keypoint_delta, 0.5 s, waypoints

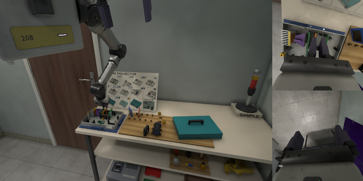R -21 -11 411, 13 99 8, 97 -11 -24, 94. L -244 532 940, 10 89 44, 98 0 -22, 11. Base. Camera 640, -2 41 91, 100 4 0

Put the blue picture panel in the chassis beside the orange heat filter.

R500500500 L704479489440501509442501475 B500500500
